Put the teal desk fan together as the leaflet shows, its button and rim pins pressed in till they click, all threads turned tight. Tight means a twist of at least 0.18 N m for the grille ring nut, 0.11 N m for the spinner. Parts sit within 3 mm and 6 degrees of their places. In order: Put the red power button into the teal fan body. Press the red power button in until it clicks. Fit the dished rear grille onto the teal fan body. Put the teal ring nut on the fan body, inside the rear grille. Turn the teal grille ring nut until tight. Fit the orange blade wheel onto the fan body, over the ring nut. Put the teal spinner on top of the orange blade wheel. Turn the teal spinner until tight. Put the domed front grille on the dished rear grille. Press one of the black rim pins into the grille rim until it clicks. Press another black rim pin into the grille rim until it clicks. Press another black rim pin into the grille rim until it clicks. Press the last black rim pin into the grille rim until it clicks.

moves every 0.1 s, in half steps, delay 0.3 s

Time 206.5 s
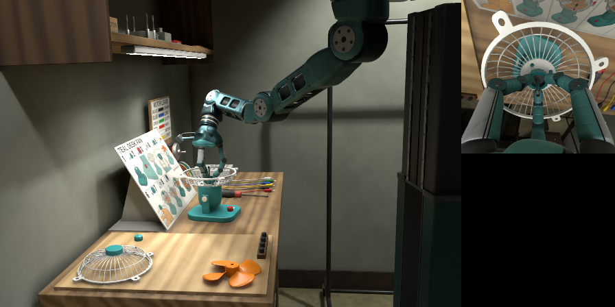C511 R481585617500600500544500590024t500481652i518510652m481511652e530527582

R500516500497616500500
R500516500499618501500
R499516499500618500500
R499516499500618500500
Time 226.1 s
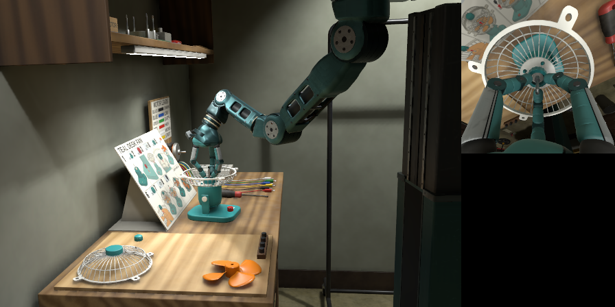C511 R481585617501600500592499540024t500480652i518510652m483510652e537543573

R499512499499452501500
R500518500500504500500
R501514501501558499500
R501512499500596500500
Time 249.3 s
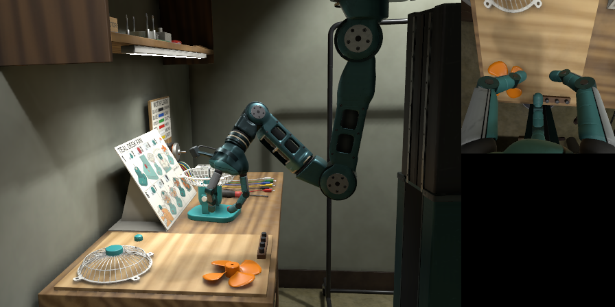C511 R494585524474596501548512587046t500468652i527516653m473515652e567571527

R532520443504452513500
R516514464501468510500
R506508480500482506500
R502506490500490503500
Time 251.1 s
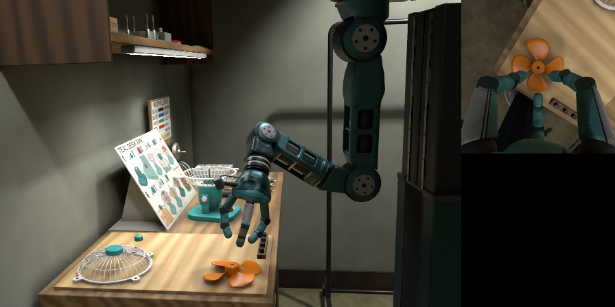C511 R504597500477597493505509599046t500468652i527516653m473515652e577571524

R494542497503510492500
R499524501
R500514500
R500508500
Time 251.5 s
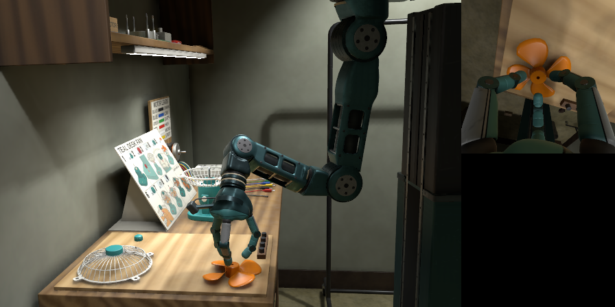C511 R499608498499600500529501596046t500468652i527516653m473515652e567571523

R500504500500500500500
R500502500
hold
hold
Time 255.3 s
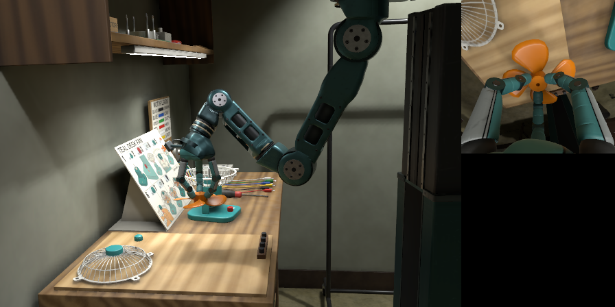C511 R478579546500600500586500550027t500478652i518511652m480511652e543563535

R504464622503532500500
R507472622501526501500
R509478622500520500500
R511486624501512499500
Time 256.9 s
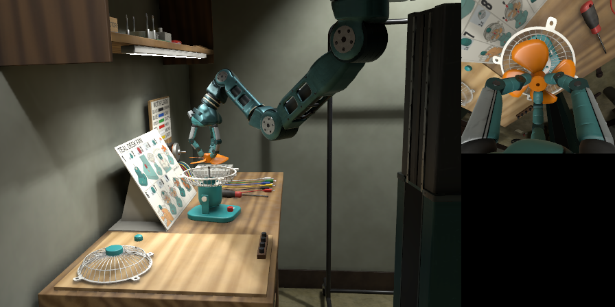C511 R481568618500600500599500517027t500478652i518511652m480511652e536540575

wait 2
R500514497
R500528497
R500530497
R501528499
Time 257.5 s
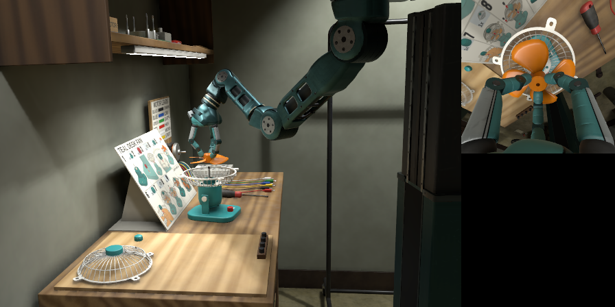C511 R481568618500600500599500517027t500478652i519511652m480511652e536540575

R500530500
R500530500
R500528500
R500526500
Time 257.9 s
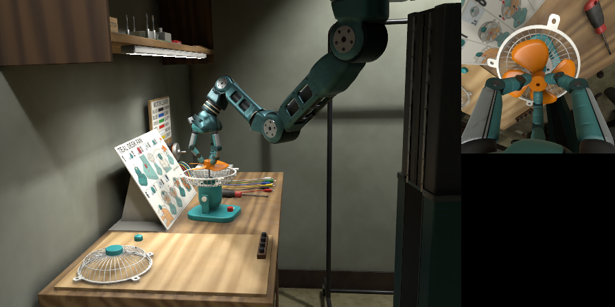C511 R481574617500600500599500517027t500478652i519511652m480511652e537543573

hold
R501504499
hold
hold
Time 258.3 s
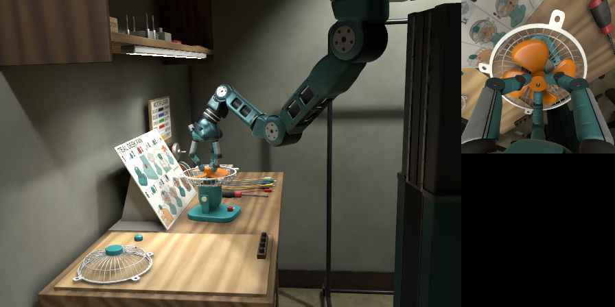C511 R481581617500600500599500517027t500478652i519511652m480511652e538544572

R500500500500500500500
hold
hold
hold
Rt500506497i492495496m508495496
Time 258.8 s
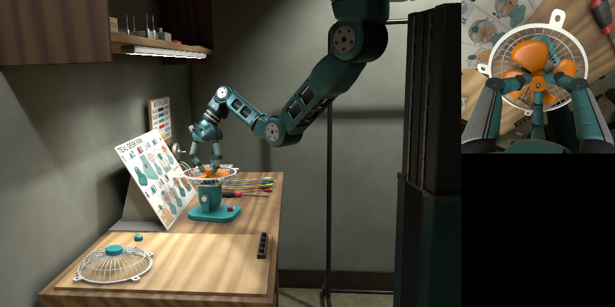C511 R481581617500600501599500517027t500478652i519511652m480511652e538545572

R500502500499500499500t500501500i499499500m501499500
Rt500499500i501500500m499500500
Rt500499500i501501500m499501500
Rt500498500i502501500m498501500
Rt500498500i502501500m498501500
R499502499t500495500i506503500m496502500
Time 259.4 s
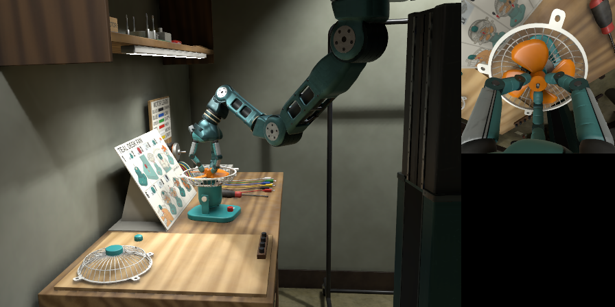C511 R481581617500600500599500517030t500477652i519511652m479512653e538544572

Ri507504500
Ri507504501
Ri505503501
hold
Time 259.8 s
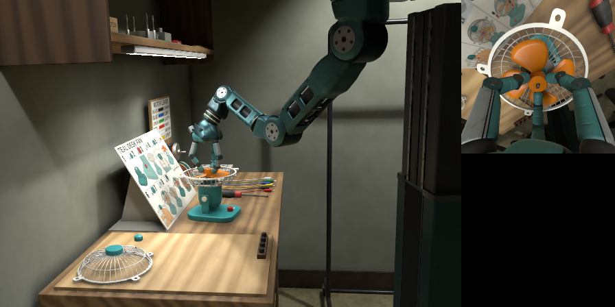C511 R481581617500600500599500517035t500474652i521512652m477513653e538544572

hold
R500494500
R500478500
R497456497501498504500i499499500
R489436488505498509500i498499500
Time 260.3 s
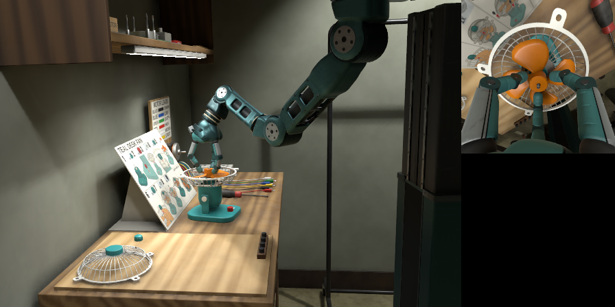C511 R481581617500600500599500517043t500471652i527515652m475515653e538544572

R478440474512500516500i498499500
R464474455523502528500i498499500
R450506437528502539500
R444520424528500545500
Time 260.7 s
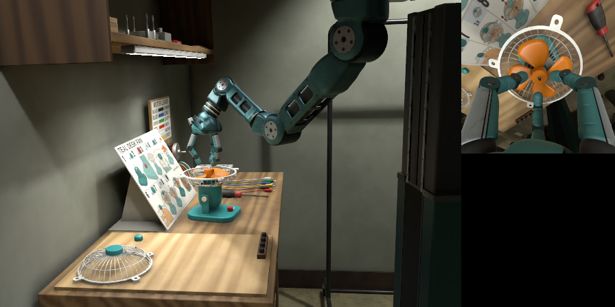C511 R480572616497600502598503517043t500471652i527516652m475515653e537543572

R441528413522500548500
R441534407515498546500
R442538401507498540500
R445542399499496531500
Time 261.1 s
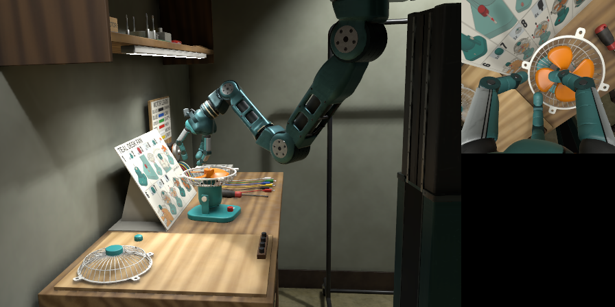C511 R470570607475595519596522519042t500471652i525515652m475515653e542556557

R447546399493496522500
R453546402488496511500
R460544406487496504500
R468538418486496499500
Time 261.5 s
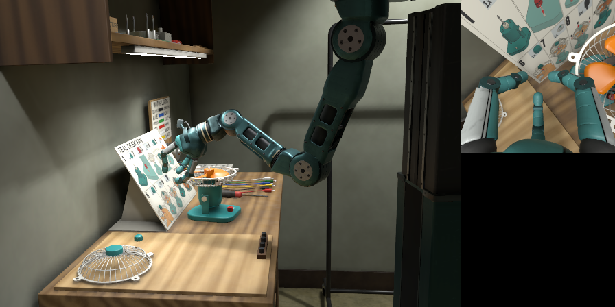C511 R455578583445580526584550523042t500471652i525515652m475515653e553566539

R478530435487498495500
R486520456492498497500
R493512474496498498500
R498506489
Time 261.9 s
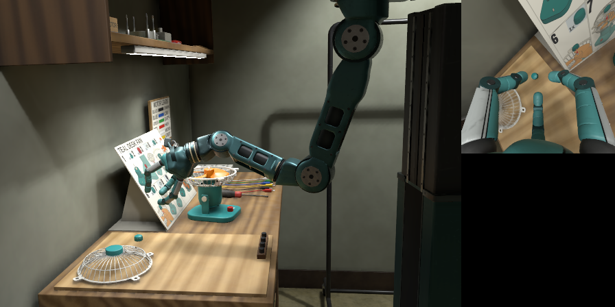C511 R446586565441579519581555521042t500471652i525515652m475515653e554567533

hold
hold
hold
R500508500e499508501
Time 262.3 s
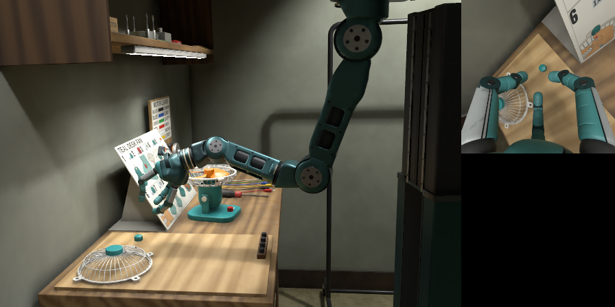C511 R444591556443581514582555519042t500471652i525515652m475515653e553567532

R500522500e499522501
R500534500e499534501
R499534501e499534501
R499522501e499524501
R500508500
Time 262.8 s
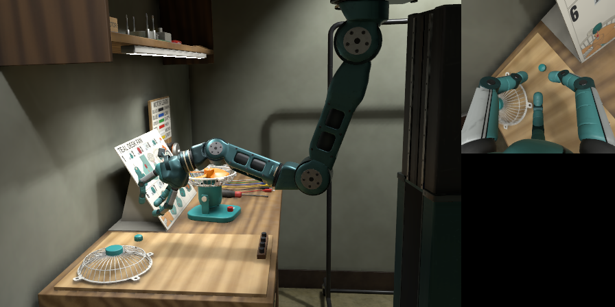C511 R444593556443581514582555519042t500471652i525515652m475515653e553569532

hold
hold
hold
hold
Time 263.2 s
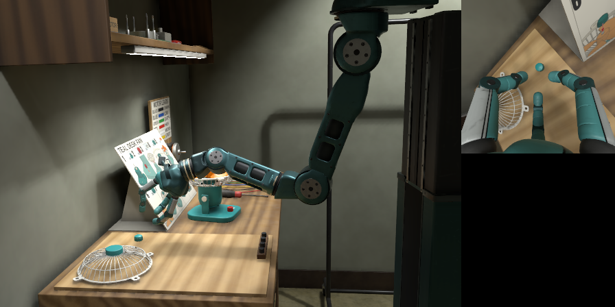C511 R443598556443581514582555519042t500471652i525515652m475515653e553575532

R494504503496500490500t500501500i499499500m502499500
R484510504494500479500t500504499i494497498m506496498
R471516507493500466500t500502500i499499500m502499500
R461524508490500454500t500503499i496498499m504498498
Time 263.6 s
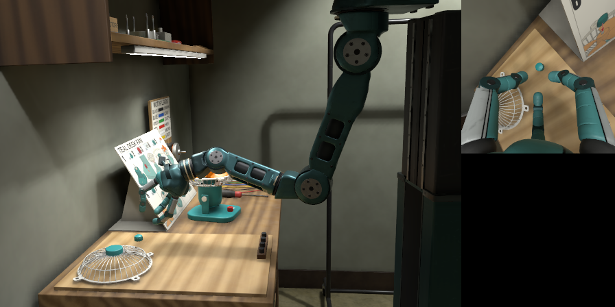C511 R444598556443581513582554519042t500471652i525515652m475515653e553574532

R459524511489500450500t500499501i502501501m498501501
R460522510489500450500
R469524507490500460500
R477532505493500471500
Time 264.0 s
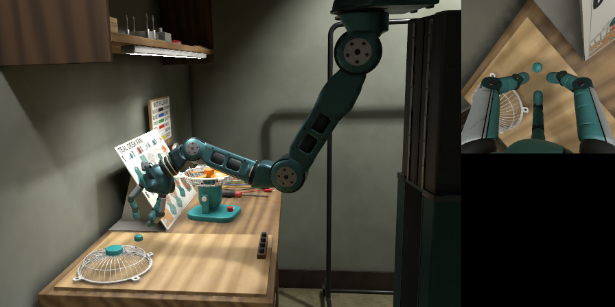C511 R439602557464593508592535516035t500474652i522513652m478513652e538568536

R484540504495500477500
R491534502498500486500
R500528500
R501522499
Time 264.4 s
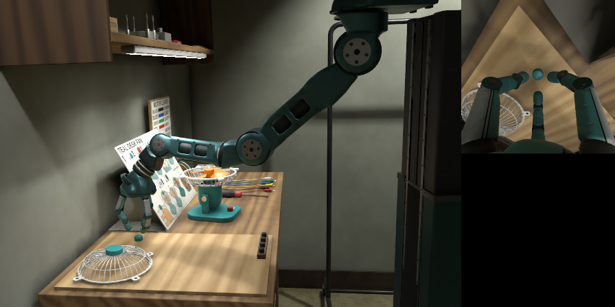C511 R432609559496600500599504514038t500473653i524514652m477513653e517551542

R501512499
R500506500
hold
hold
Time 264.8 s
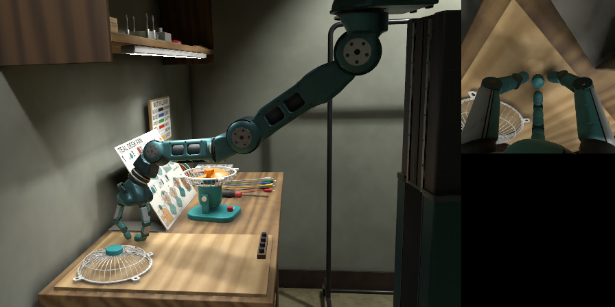C511 R431615559500600500599500514038t500473653i524514652m477514653e511543544

R499500501t500503500i498499500m502499500
Rt500506500i496498500m505497500
R500500503t500506500
R500502503t500506500i496498500m505497500
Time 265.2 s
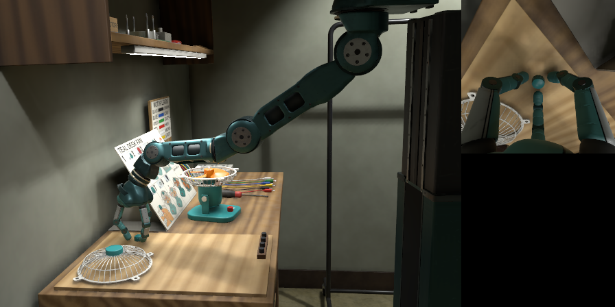C511 R431615559500600500599500514038t500473653i524514652m477513653e510543544

R500502500t500506500i496498500m505497500
R500502500t500506500i496498500m505497500
Rt500501500i496497500m501499500
Rt500502499i498499499m503498499
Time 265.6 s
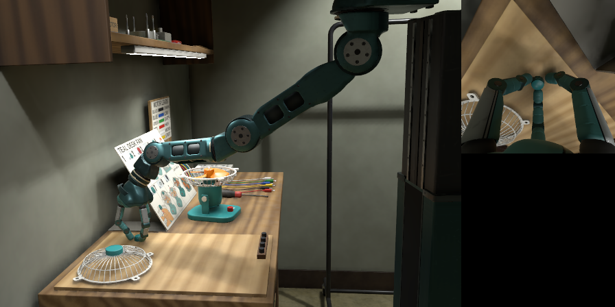C511 R431616560500600500599500514026t500480653i519511652m482510653e510542544

Rt500506497i494496497m508495496
Rt500511495i490494494m513493493
Rt500509496i491495495m511494494
R499490499e497486500
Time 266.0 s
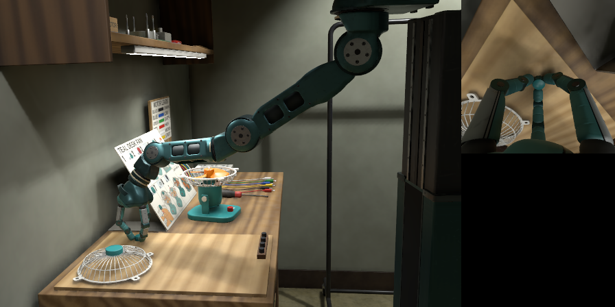C511 R431616560500600500599500514021t500482653i517510653m484510653e510542544

R499474499e497470500
R500458500e499460501
R503450500i491495496e503460500
R503446500e503460500
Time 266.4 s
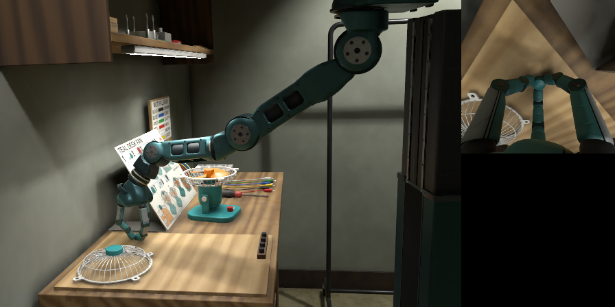C511 R431614560500600500599500514019t500484652i517510652m485509652e510541544

R500450500e500458500
R500456500t500509496i490494495m511493494e499456501
R500468500e496452501
R500482500i489494495m512493494e494464503
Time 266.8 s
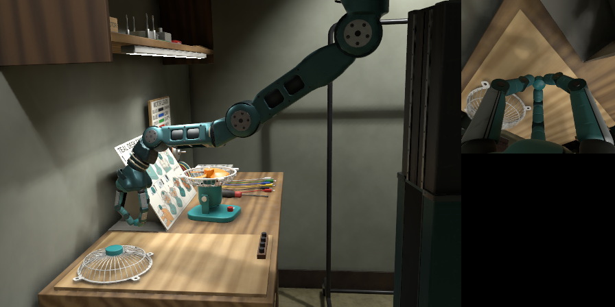C511 R431604560500600500599500514019t500484652i517510652m485509652e510532544

Re496486501
hold
Rm513493493
hold
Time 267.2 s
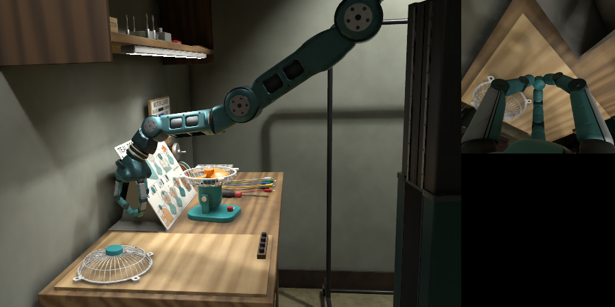C511 R431597560500600500599500514019t500484652i517510652m485509652e510523544

hold
R500484500
R501464499t500510495i488493494
R501436501
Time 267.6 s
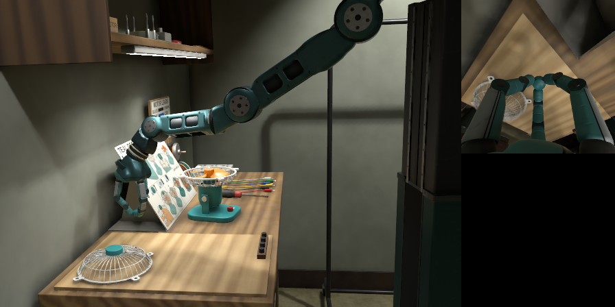C511 R431597560500600500599500514019t500484652i517510652m485509652e510523544

R504408502499498499500m513492493
R522392512499496499500t500510495i487492493m514492492
R550396527500492500500
R576418544501486499500
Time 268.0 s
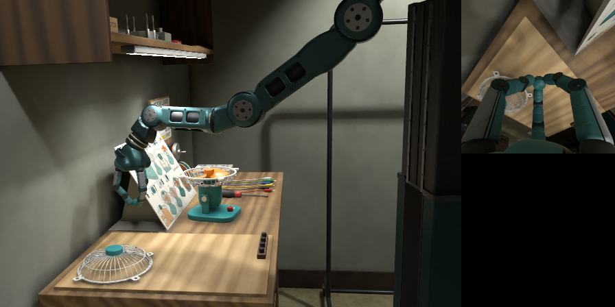C511 R431587560500600500599500515019t500484652i517510652m485509652e512526543

R595444559500482497500
R599466577497476497500
R593482591499472499500
R581494602500470497500
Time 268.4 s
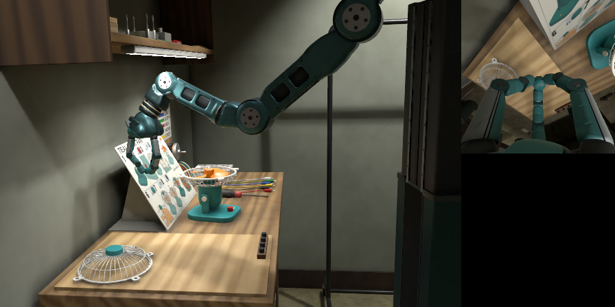C511 R443566566499600500597501522018t500484652i517510652m485509652e517531546

R572506610500468497500
R564512613499468499500
R561518613499470499500
R554518603500474500500
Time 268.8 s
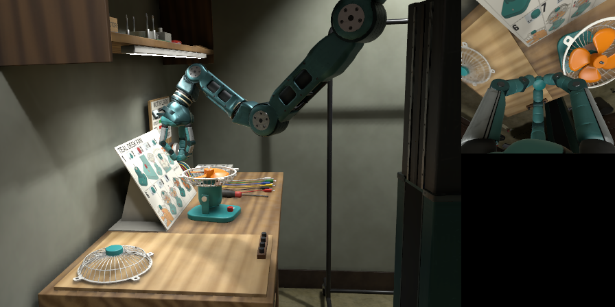C511 R463563587500600500591500542018t500484652i517510652m485509652e527534558

R546516585500476500500
R535510558500484500500
R521506532501490499500
R511504517
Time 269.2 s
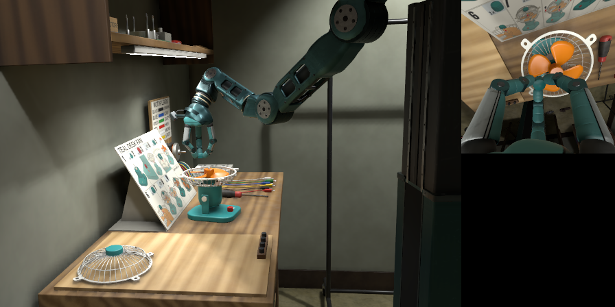C511 R476567610500600499579500561018t500484652i517510652m485509652e532528572

R505502509501498499500
R503502506
hold
R501500501
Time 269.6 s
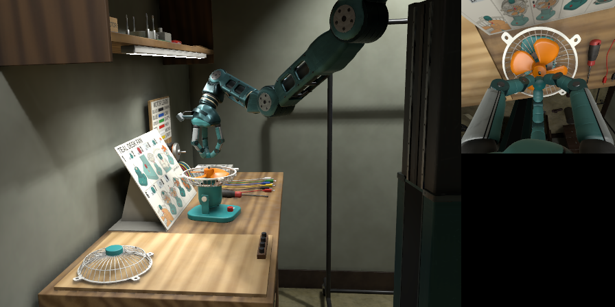C511 R480568617500600500575500566018t500484652i517510652m485509652e534524578

hold
hold
R499504499500490500500
R499510499500478500500
R499514499499464501500
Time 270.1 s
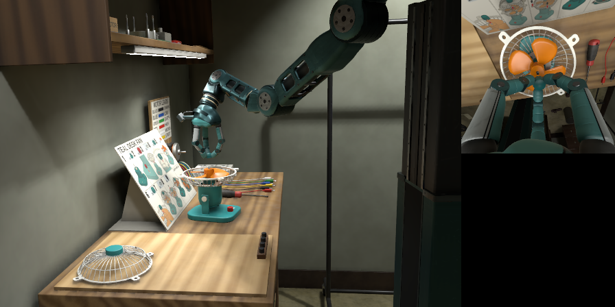C511 R481568618501600500575500567018t500484652i517510652m485509652e534524579

R500518500499456501500
R501518499500460500500
R500516497501470501500
R500516497500482500500
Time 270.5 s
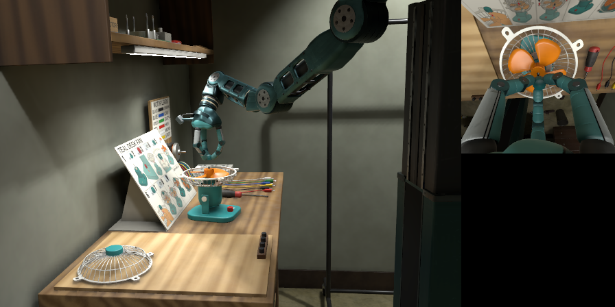C511 R481570617500600500563500577018t500484652i517510652m485509652e532521580

R500514500i486492493m514493493
R500512500
R500510500
R500506500
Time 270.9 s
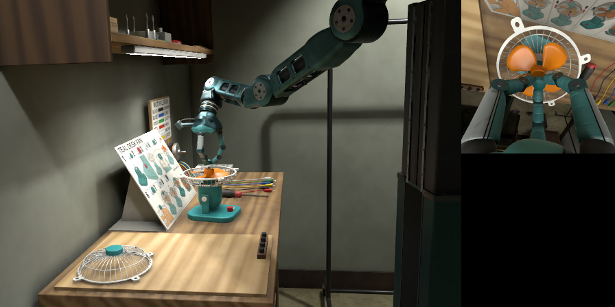C511 R481574617500600500544500590018t500484652i517510652m485509652e530516582

R500502500501500501500
hold
hold
R497500503500548500500t500508497i489494495m513494494
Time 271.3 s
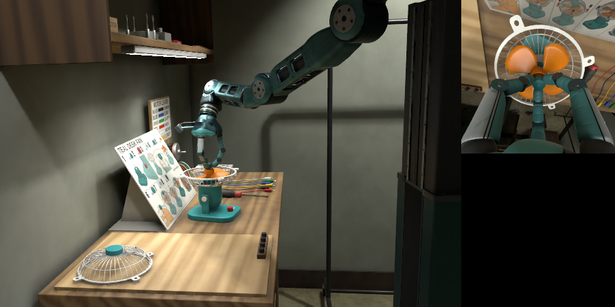C511 R481577617500600499543500590018t500484652i516509652m484509652e530515582

R498500504500596497500t500507497i491495495m511495495
R500500503500612500500i491495495m512494494
R500500503501616501500t500509496i489494494m513493493
R500500503500614500500t500510496i488494494m514493493
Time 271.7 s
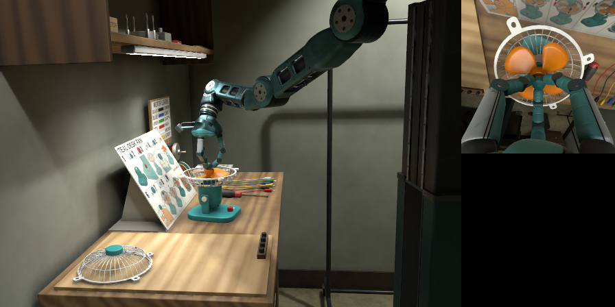C511 R481577617500600500555500583018t500484652i516509652m484509653e532520580

R500500503500614500500t500511495i487493493m515492492
R500500503501614499500m515492492
R500500503503606500500m515492492
R500500503501566501500m515492492
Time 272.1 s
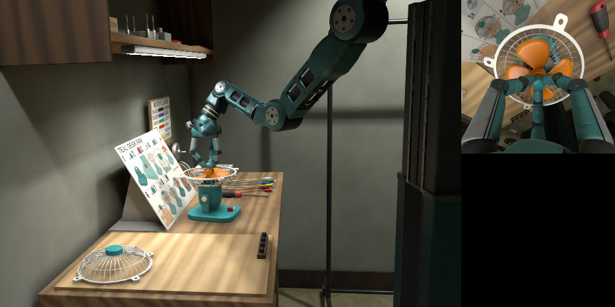C511 R481577617501600500597499523019t500484652i516509651m484509653e539535571

hold
R500500503500504500500
hold
hold
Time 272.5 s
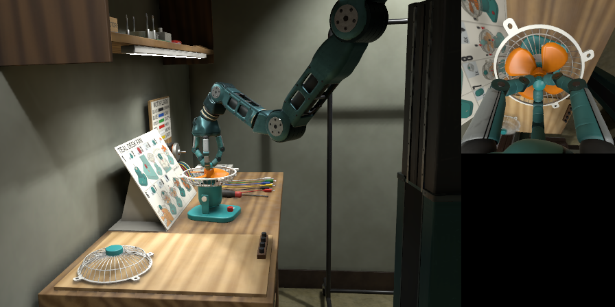C511 R480577618500600500585500447018t500484652i516509651m484509653e539540563

R503500500t500507497i490495495m512494494
R504498499t500502499i496498498m504498498
R504486499499496499500t500499500i501500500m499500500
R503476497i501501500m499501500
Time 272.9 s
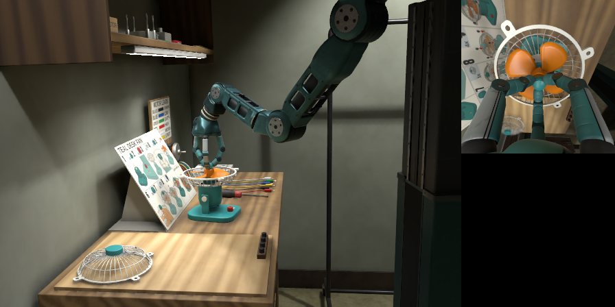C511 R480577618500600500582500443018t500485652i516509651m484509653e539540563

R501480499t500499499i502501500m498501500
Rt500496500i503502501m497502500
Rt500495500i502501501m498501500
hold
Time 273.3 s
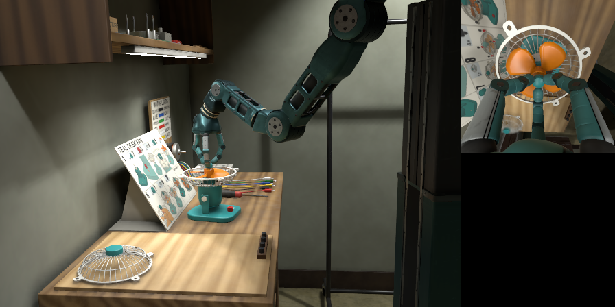C511 R481574618500600500583500444020t500483652i516510651m483510653e539540563

hold
hold
R501496499t500505500i495497500m505497499
R501492499500492500500t500510500i491495500
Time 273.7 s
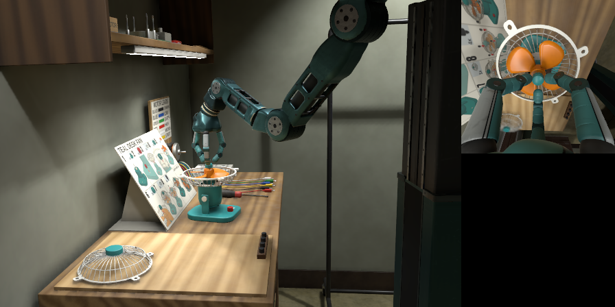C511 R481573617500600500583500445027t500479652i519511652m481511653e538539564

R500492500500454500500i494496500m505497500
R500496500500412500500t500504500i495497500m504498500
R500500503500392500500t500502500i497498500m504498500
R500500503500388500500t500501500i499499499m501499499
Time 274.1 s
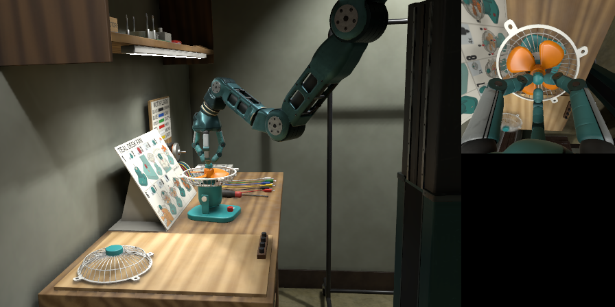C511 R481573617500600500585500447019t500483652i515509653m484509652e538539564

R499500501499388501500t500506497i492495495m507496496
R500500500499388501500t500501500i499500500m501499500
R500498500500388500500t500504498i494496497m506497497
R499498501500396500500t500510495i486492492m513492492
